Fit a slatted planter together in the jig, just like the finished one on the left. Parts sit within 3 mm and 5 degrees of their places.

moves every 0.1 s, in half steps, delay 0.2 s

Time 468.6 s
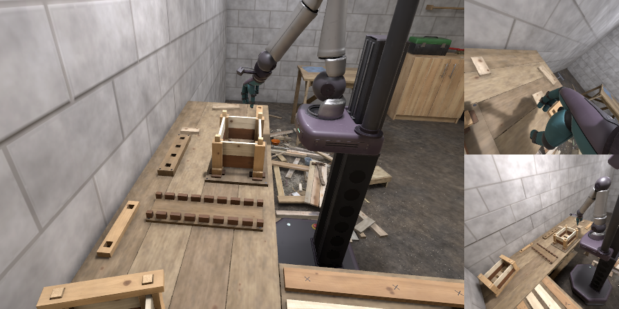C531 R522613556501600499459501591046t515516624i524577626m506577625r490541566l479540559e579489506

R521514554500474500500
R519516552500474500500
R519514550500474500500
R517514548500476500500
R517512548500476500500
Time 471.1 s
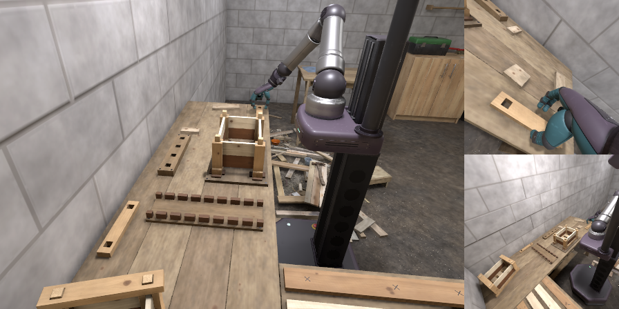C531 R542641618500600500400500510046t515516624i524577626m506577625r490541566l479540559e605524571

R499520496
R499540496e489522520
R499552496e481528523
R499548496t500506500i500494500m500495500e477524521
R500532498e478514513
R502518498t500506500i500493500m500495500e483506506
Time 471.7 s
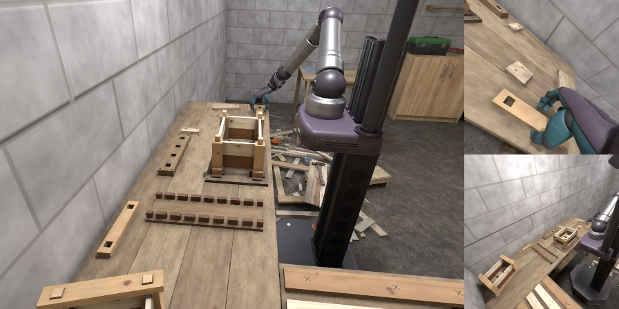C531 R542646618500600500400500510045t515517624i524577626m506577625r490541566l479540559e603526573

Rt500505500i500493500m500495500e488502504
Rt500499500i500498500m500495500
Rt500499500m500495500
Rt501507499i499495499m500498499
Rt501515497i499492498m500497498r500500497l500500498
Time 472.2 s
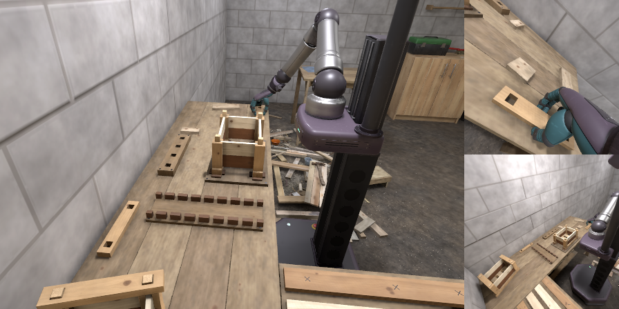C531 R542650617500600500400500510033t515522625i524570626m506570626r490541566l479540559e600528575

Rt502520496i499490498m500495498
Rt501518496r500500497l500500497
Rm499493498r500500497
R499496496t502517496r500500497l501500498
R496482488500504500500i499490497r500500497l501501498e490480487
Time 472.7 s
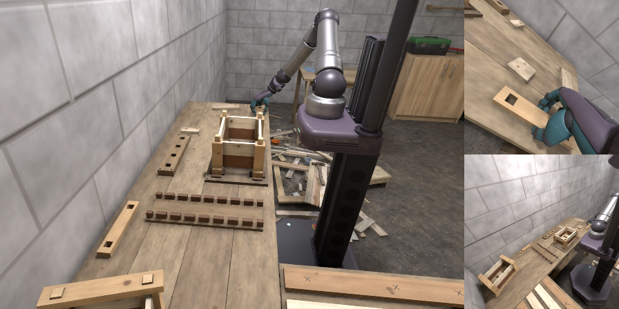C531 R542650618500600500400500510031t515523625i524569626m507570625r490541563l479540557e600528575

R493462475500512500500e484456472
R483444446500526500500r500501497l500500498e491432451
R474432415500540500500
R467428387500554500500r500501497l500500498
R464426372500562500500
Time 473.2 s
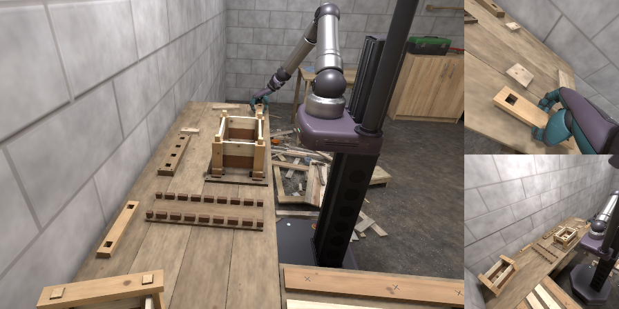C531 R540644613500600500402500518031t514523625i524569626m506569625r490541559l479540554e599523571

R463428362500566498500e586462438
R465428357497566496500r499501499l500501499e578472447
R465426359500566498500e520454437
R461424362500566498500e445418407
R459424362502566500500e396398375
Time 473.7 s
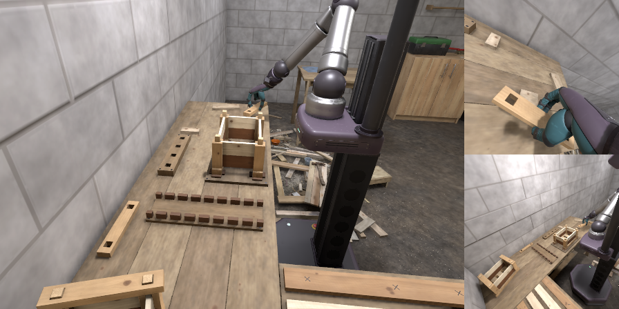C531 R534632591500600499415500552031t514523625i524569626m506569625r490542557l479541552e610512558

R457424363502566500500
R459426364502568500500
R459426364500568500500
R461428364500568500500e449464392
R461428360498566500500e460480429
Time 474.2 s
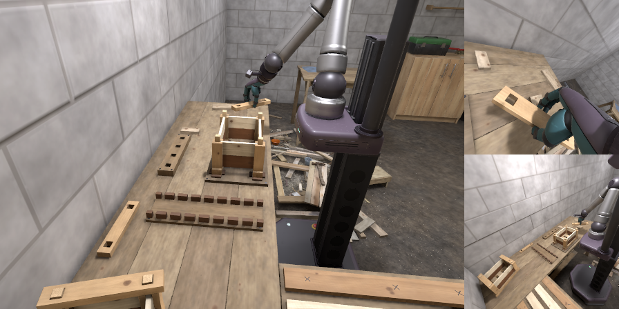C531 R525615562501600500450500587031t514523625i524569626m506569625r490542556l478541551e596495536

R461434362498566498500e456494474
R462442366498562498500e441506512
R466466382498556498500e419520545
R470492401498546498500
R479518436498532498500
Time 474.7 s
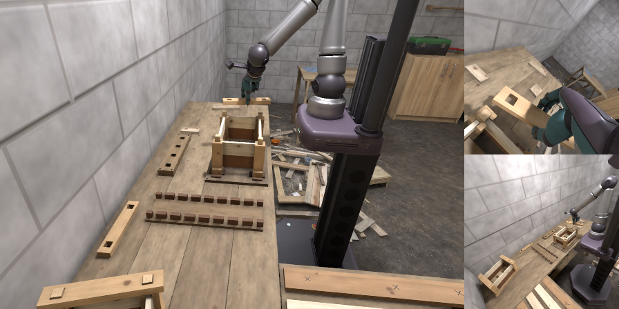C531 R517602536500600501493499600031t514523625i524569626m506569625r490542556l478541551e586490522

R487530463
R494528487
R499516494498502500500
R502506500
hold
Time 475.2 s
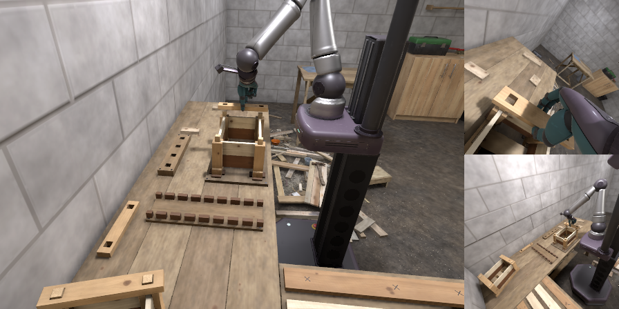C531 R514605525501600500510500599031t514523625i524569626m506569625r490542556l478541551e570495530

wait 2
R498504500497500496500
R496506501497502492500
R496510501
R498508502
R500508500500500498500
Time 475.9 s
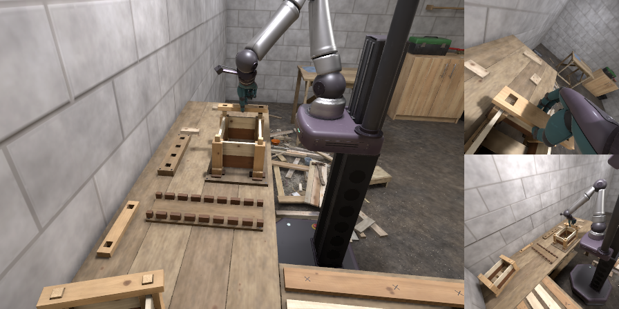C531 R514606525502600499510501599031t514523625i524569626m506569625r490542556l478541551e569496532

R502508500
hold
R502504502
R504502501500500502500
R504504501501500504500
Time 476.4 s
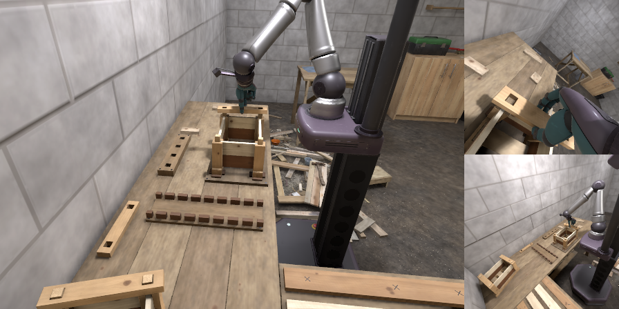C531 R513608525505600498511501599031t514523625i524569626m506569625r490542556l478541551e566498533

R504504499501500506500
R504506499501500508500
hold
hold
hold
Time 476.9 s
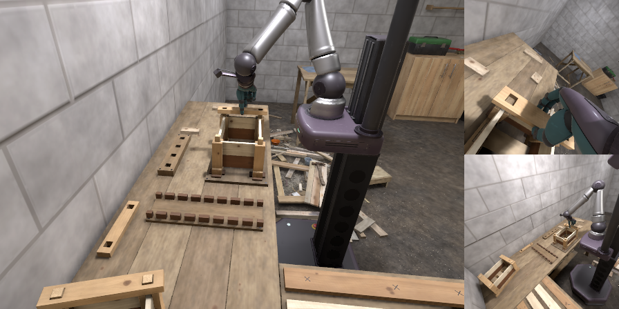C531 R513609525502600498511501599031t514523625i524569626m506569625r490542556l478541551e566497533

hold
R502510500e489508512
R502520500e478514517
R502526500
R502524502
R502516500
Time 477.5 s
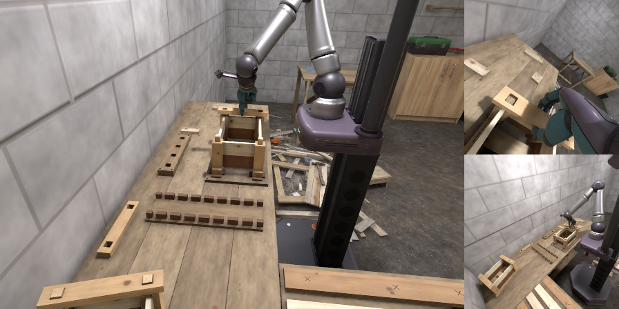C531 R514611525501600499511501599031t514523625i524569626m506569625r490542556l478541551e565498534

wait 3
Rt502513497i499493498m500495498
R502500502t501504499i500497499m500498499
Rt500499500i500501500m500501500
R502498502t500497500i500503500m500503500
R502498500t500496500i500505500m500505500
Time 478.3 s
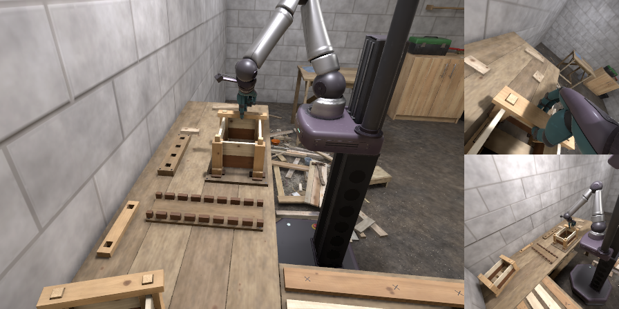C531 R513614525501600499511501599032t515522624i524569625m506569625r490542556l478541551e562500535

Rt500495500i500507500m500507500r500500503l500499502
Rt501497500m500504500r500499504l500498505
Ri499502500r500498507l500499504
hold
Rr500500503l501500502
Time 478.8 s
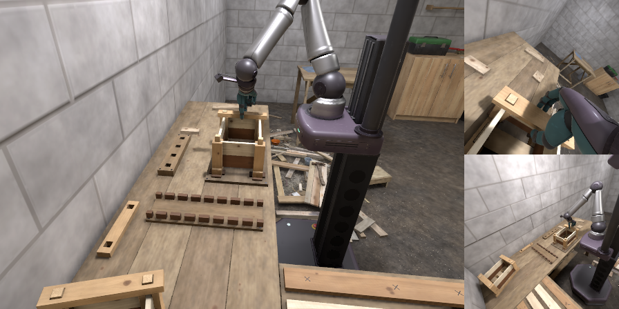C531 R513614525501600499511501599043t514517625i524575625m506576625r490542558l478541553e562499535

R502494500r500500502
R502474500t500501500r500500502
R499448496t500494500i500506500m500506500r500500502l500500502
R489418479500492500500t500482500i500518500m500518500e559466460
R473402453500484500500t500479500i500522500m500521500r500500501e553468457
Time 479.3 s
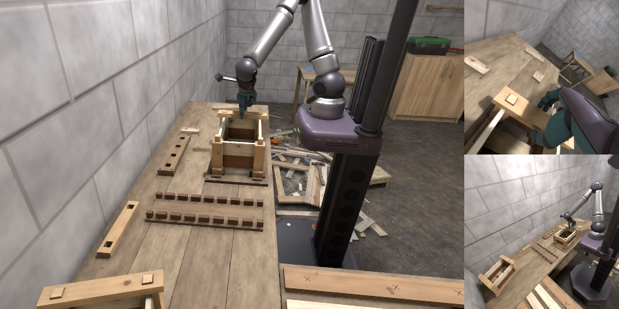C531 R513613525501600499511501599044t515517624i523576625m506576625r490540565l479540557e563499535

R451418418500470500500e508488471
R430448388500460500500l501499501e454510488
R416484368500452500500i500501500m500502500e405532499
R411510361500450502500e376546497
R410524359500450502500e365554486
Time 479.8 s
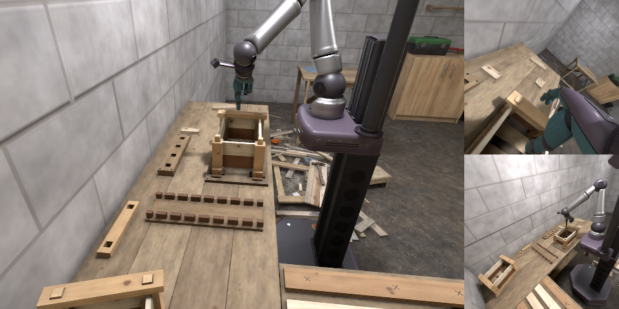C531 R509598517501600499502501600087t515496625i523599625m506598625r490540566l478540559e569495528

R412532357500450502500e367560472
R412534357500448502500e375562458
R412534357500448500500e384566447
R412534359498448502500e395566440
R412532359498450502500e404566434
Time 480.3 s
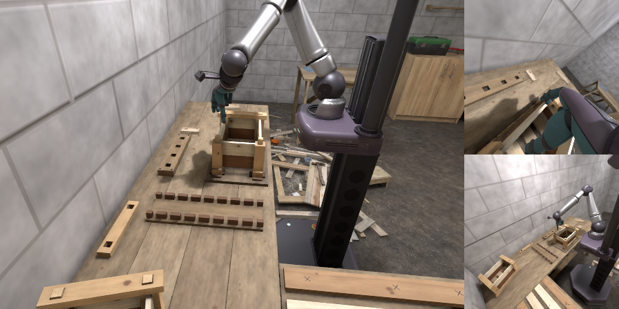C531 R489601487501600500465501594089t515495624i523599626m506599625r490540566l479539560e544505525

R412534360498450502500e416568429
R411532361498450502500e423570424
R411534361500448502500e431572421
R411532361500448502500e439574420
R411532361500448502500e444576417
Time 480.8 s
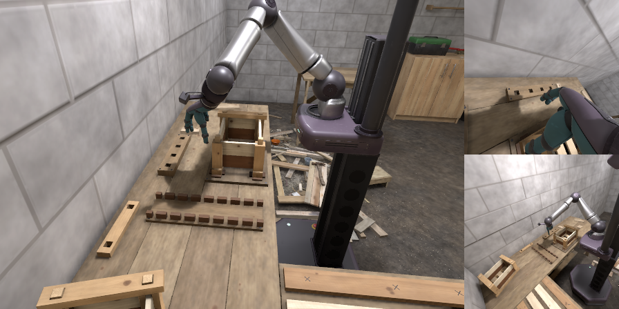C531 R471608459501600500436501577089t515495624i523599626m506599625r490540566l479539560e525518512

R411532361498448502500e452578414
R411532361498448502500e460580413
R409532361498448502500e465586408
R411536361498450502500e473592403
R411542365498450502500e478600398
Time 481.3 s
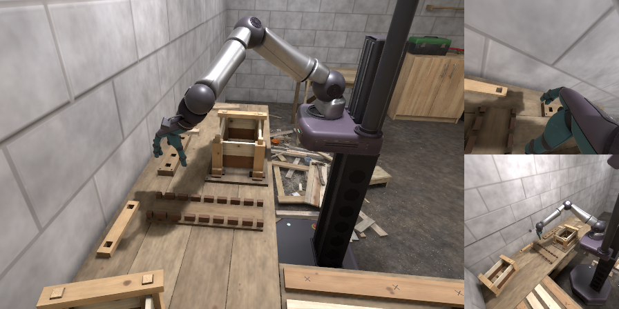C531 R454615431501600501413501550089t515495624i523599626m506599625r490540566l479539560e514533496

R416558374498454502500e488608397
R424572387498458502500e496616398
R440586413498466502500
R458590441498476502500
R476580469
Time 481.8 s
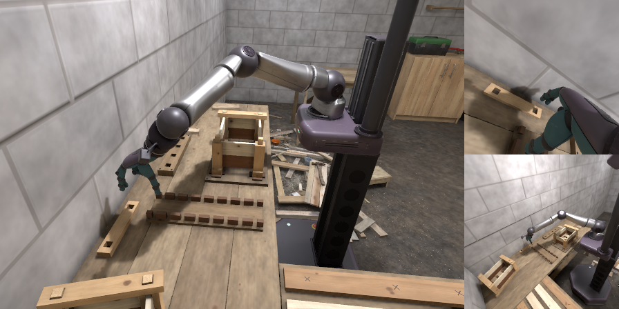C531 R437625405502600501402501520089t515495624i523599626m506599625r490540566l479539560e510553476

R486562488
R494538499498498502500
hold
hold
hold
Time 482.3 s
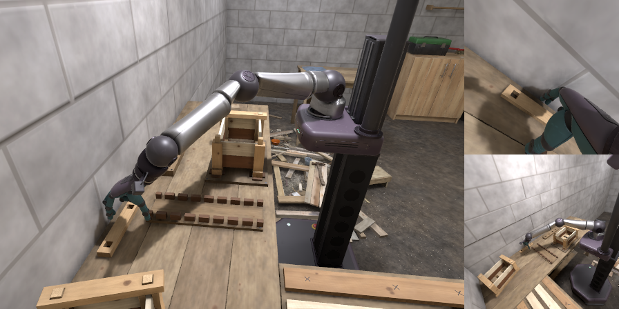C531 R431639397501600501400501509089t515495624i523599626m506599625r490540566l479539560e511567466

hold
hold
R502496502
R502494502
hold
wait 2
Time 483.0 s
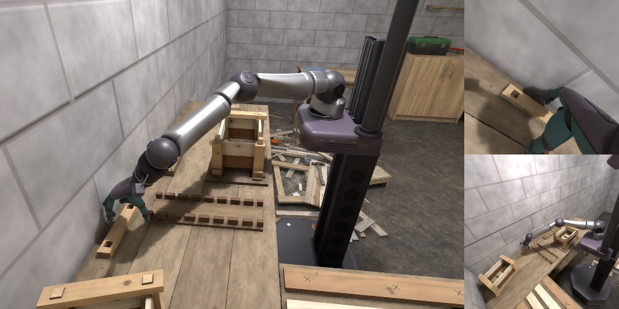C531 R431641397501600501400500509089t515495624i523599626m506599625r490540566l479539560e511567466

hold
R497516505498500502500
R493534505
R491546505
R494544503t500501500i500499500m500499500
R498530502t500505501i500498500m500497500r500500499l500501499
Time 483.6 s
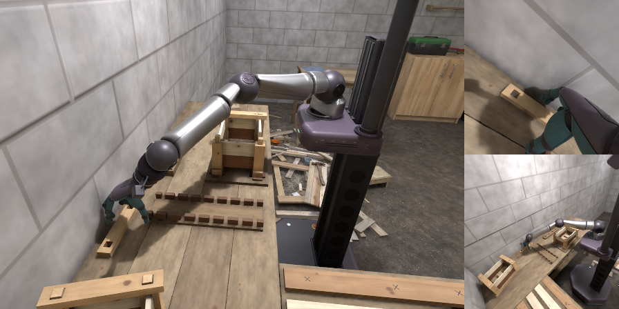C531 R430642397500600500400500509089t515495624i523599626m506599625r490540566l479539560e511568466

Rt500504500i500496500m500495500r501500500l500501500
R504504501t500502500i501500500m500499500r501500500
R506498501t500506500i500497500m500497500r500500499l500500499
R508498501t500512501i500494501m500494500r499500497l500500497
Rl501500497
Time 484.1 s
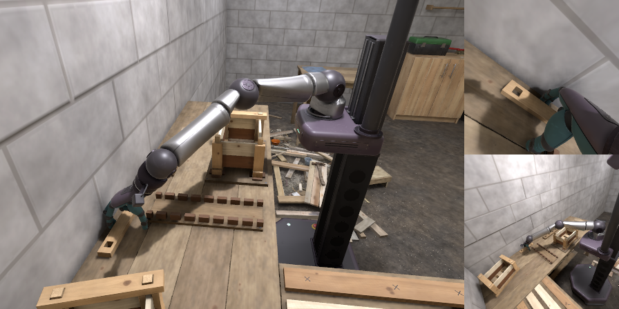C531 R429648397500600500400500509082t515499625i524596626m506596625r491540566l479540559e511572464

R506498501t500512500i500493500m500492500r500500497l501501497
R506498501t500505500m500495500r500500497
R506498501t500507499i500494500m500494500l500500498
R506498503t500505499i500495500m500494500r500500497l500500498
R506498503t500509498i500493499m500492499l500500498
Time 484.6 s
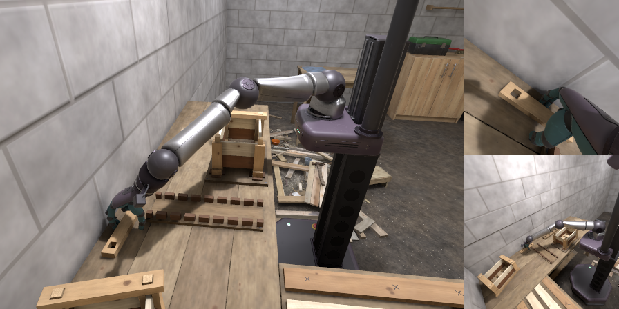C531 R430649397500600500400500509058t515514625i524587626m506587625r490540562l479540556e511572465

R506498503i500493499m500492499r500501497l500501498
R506498501t500493500i500499499m500500501r500500504l500499505
R506498501t500493501i500499500m500500501
R506498501l500500504
R506498501t500501500i500497500m500497500r500500504l500500503
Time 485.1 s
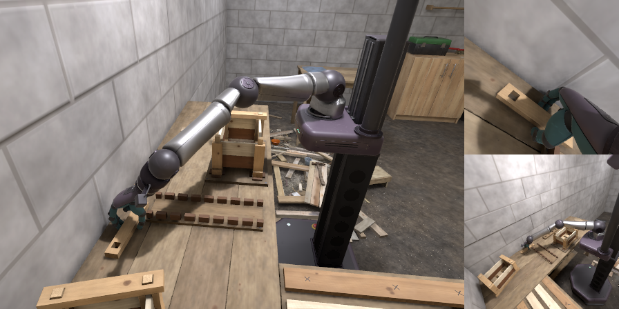C531 R431649397500600500400500509042t515521624i524579625m506578625r490540559l478540554e511571465

R506500503t500506499i500498500r500500502l501500501
R506500503t500511499i500496500m500495499r500501499l501500499e499506504
Rt501515497i500493499m500493498r500500497l501500497e499508504
R504502501t501514497i499492499m500492498r500500497
Rt501511498i499493499m500493499r500500497l500500498
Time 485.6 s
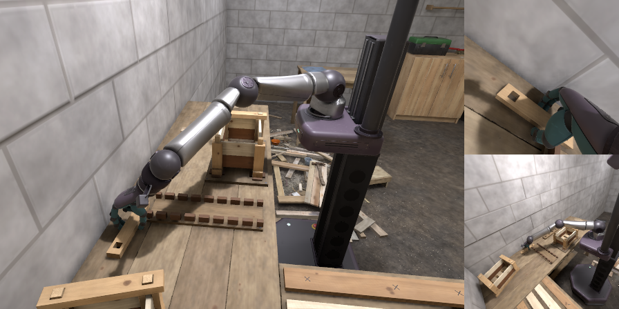C531 R432649397500600500400500509038t515523624i524576625m506575625r490540564l479540558e511571466

Rt500510498i499493499m500493499r500500497l500500498
Rt500511498l500500498
Rt500512497i500493499r500500497l501501498
Rm500493498l500501498
Rr500501498l500501498
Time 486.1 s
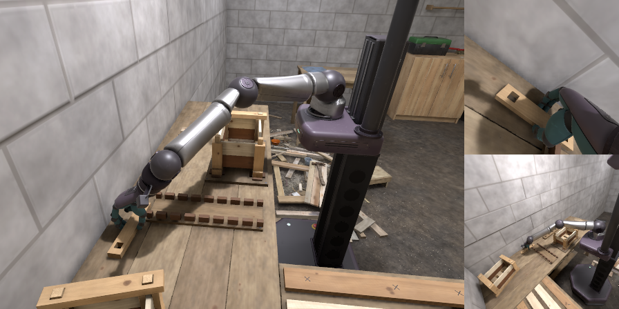C531 R432649397499600500400499509031t515526623i523573625m506572625r491540560l479540555e510571466

hold
Rt501513497r499501499l500501498
R502498502
R503478504
R505452505500498500500r500501499
R510412511500494500500
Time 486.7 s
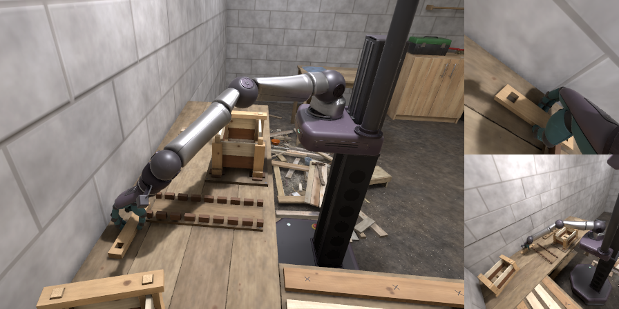C531 R432649397500600500400500509031t515526623i524573625m506572625r490541557l478542551e510571466

R519382518500490500500e493416549
R535364532500480500500e491394580
R551360548500472500500e492386606
R571370565500460500500
R587386579500450500500
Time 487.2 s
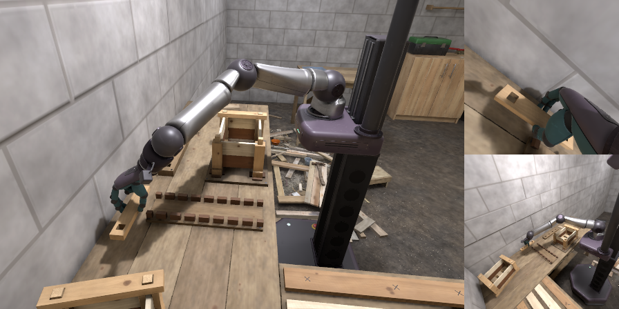C531 R435631399500600500400500502031t515526623i524573625m506572625r490542556l478542551e509559473

R601410593500442500500
R611430602500436500500e534414673
R617450607500432498500e542436676
R622464611500428498500e550456675
R624472610500428498500e558474672
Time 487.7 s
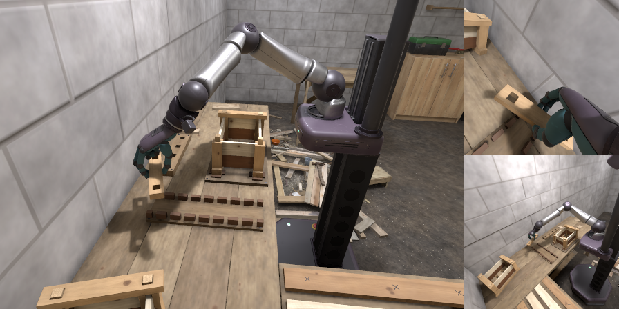C531 R452612415499600500405499468031t515526623i524573625m506572625r490542556l478542551e512536502

R624476612500426498500e563494669
R624478612500428498500e565516669
R624478612500426500500t502513497r500501499e569540666
R624478612500428500500e570564662
R622478611500426500500
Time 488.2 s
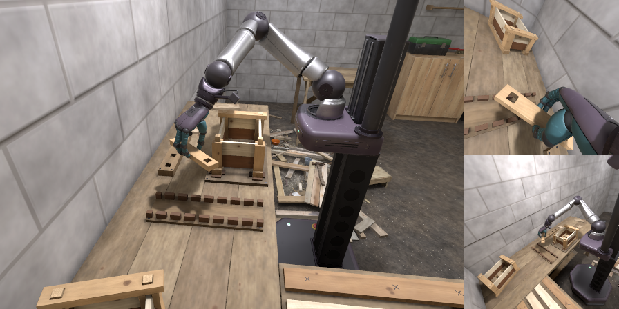C531 R475607437499600500431500428031t515526623i524573625m506572625r490542556l478542551e523531535

R620478609498428498500
R615480604498430498500e575602623
R603484593498438498500e570596600
R587492579500446498500e557586575
R564504558500460498500
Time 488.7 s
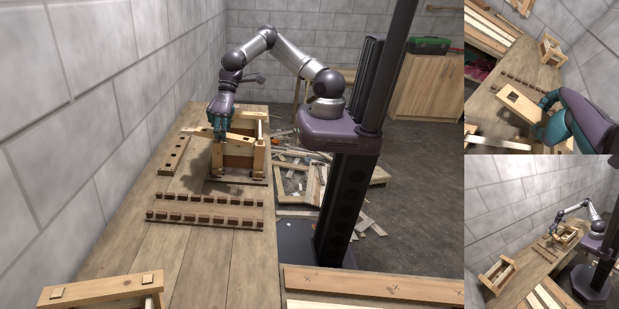C531 R496604456499600500467500406031t516526624i524573625m506572625r490543556l478542551e537544564

R542514539500474498500
R523514519
R511510509500494500500
hold
R502500500
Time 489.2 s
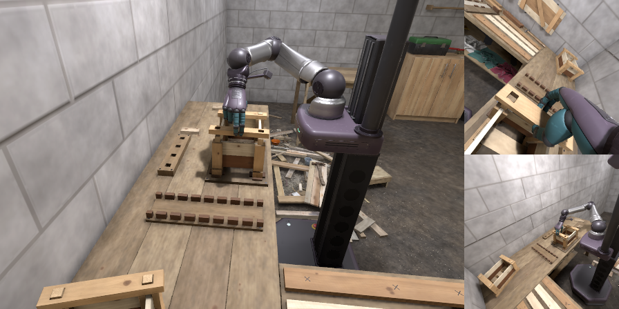C531 R509605468499600500493500400031t516526624i524573625m506572625r490543556l478542551e546557575

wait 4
R502500498
hold
hold
R502500500
hold
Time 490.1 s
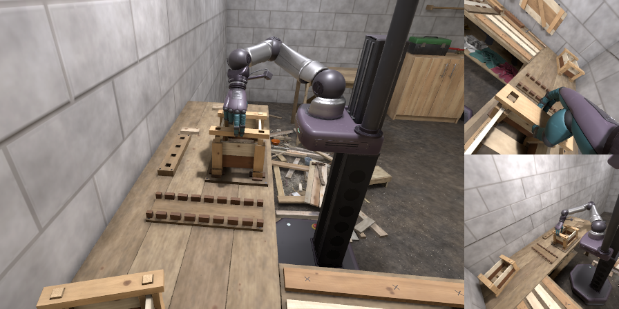C531 R509605468499600500494500400031t516526624i524573625m506572625r490543556l478542551e546557575

hold
R502502500503498504500
R504504499503496508500
R504506499
R504508501503498506500
R502508502
R502508502
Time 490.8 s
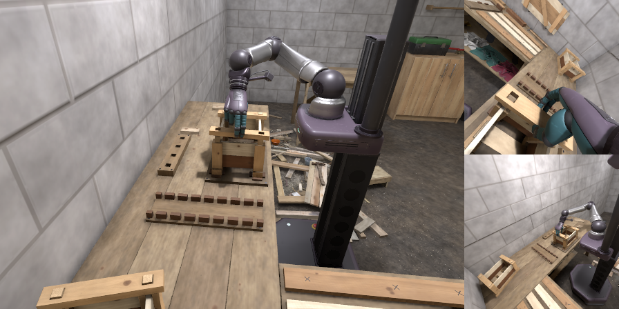C531 R509606468496600501495501400031t516526624i524573625m506572625r490543556l478542551e546557575

R502506500
hold
R502502500500500498500
R500504500499500496500
R500506500499500494500
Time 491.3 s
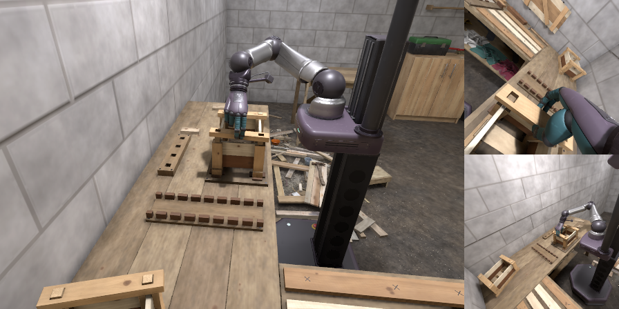C531 R509608468496600502495502400031t516526624i524573625m506572625r490543556l478542551e546556575

R500506500499500492500
R500504500
hold
hold
hold
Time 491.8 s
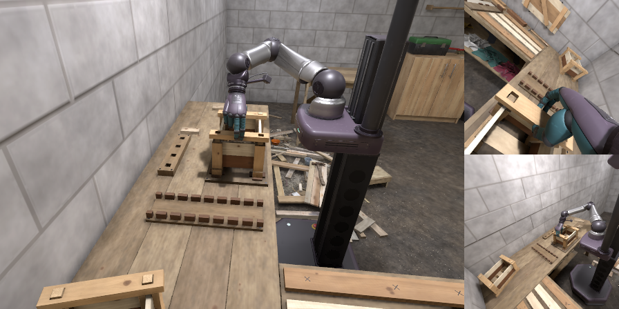C531 R509609468500600501495501400031t516526624i524573625m506572625r490543556l478542551e545558574

R502510500
R502518498
R504524497
R504522499
R502516500
hold
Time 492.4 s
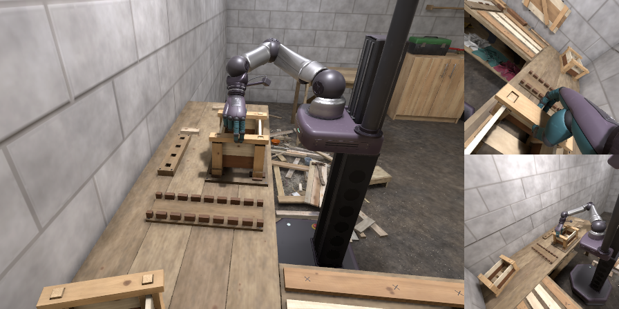C531 R509612468500600501495501400031t516526624i524573625m506572625r490543556l478542551e545559574

hold
R502502500
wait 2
Rt500507499i500497500m500497500
R502500500t501500500i500500501m500499500
R502498500t500498500i500502500m500502500
Rt500497500i500504500m500504500
hold
Ri500501500m500501500
Rt500496500i500499500r500499504l500499503
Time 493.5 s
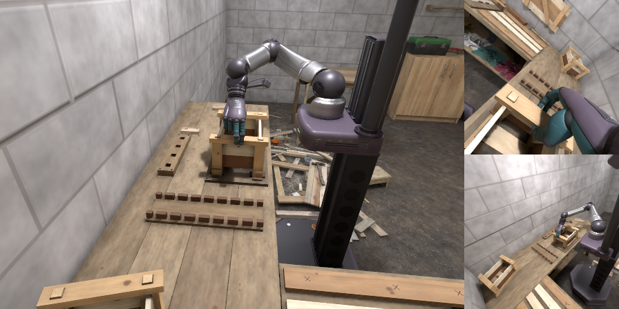C531 R509613468500600501495501400036t516523624i524575625m506574625r490543556l478542551e544559574

Rt499496500i500499500m500500501r500499503
Rt499496500m500501500r500498507l501498506
Rm500501500r500499504
R502494500i500501500l500500503e498504498
R502476500r500500502l500500502e500498500
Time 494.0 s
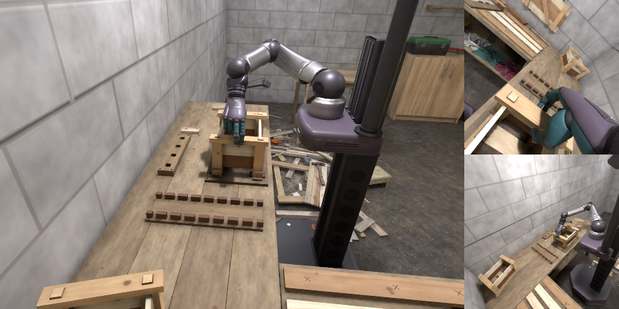C531 R509613468500600501495501400042t515519624i524576625m506576625r490541560l478540554e544559574

R504452501l500500502e504488499
R510422503r500500502e512470500
R521400507r500500502e520460501
R534388512e529458504
R547386516e538460509
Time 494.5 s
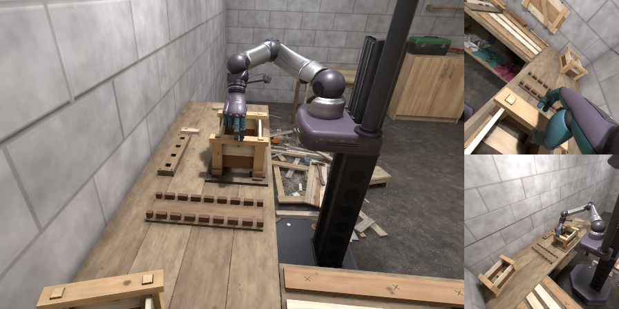C531 R509609468500600501495501400043t515518624i524576625m507576625r490541564l478540559e545557574

R553394517e540464511
R551406515e536470509
R542426512
R532446510
R521466505
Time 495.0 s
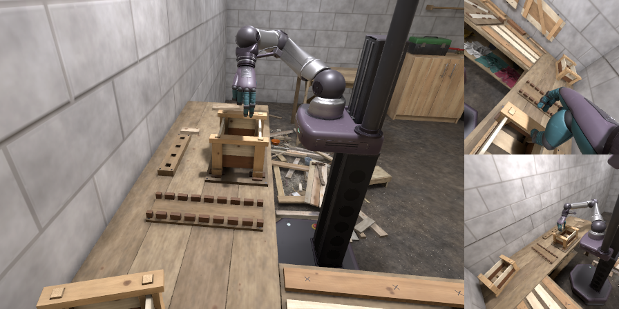C531 R516588470499600501495501400043t515518624i524576625m507576625r490541566l478540559e552550576

hold
hold
hold
hold
hold
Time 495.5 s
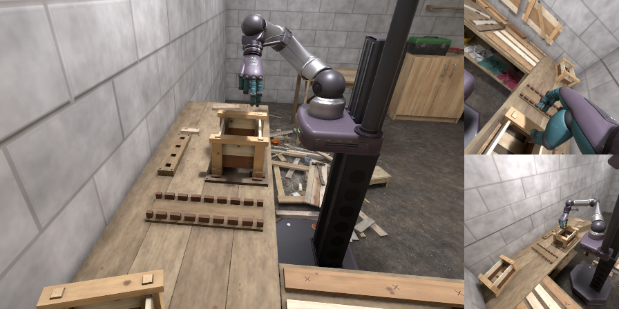C531 R521579472500600501495501400043t515518624i524576625m507576625r490541566l479540559e555547576

hold
hold
hold
hold
hold
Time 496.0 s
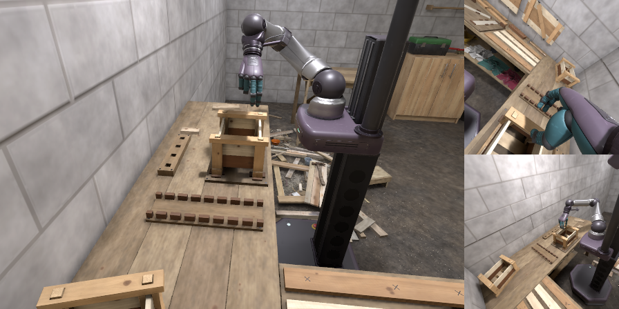C531 R520579472500600501495501400043t515518624i524576625m507576625r490541566l479540559e555547576

hold
hold
hold
hold
hold
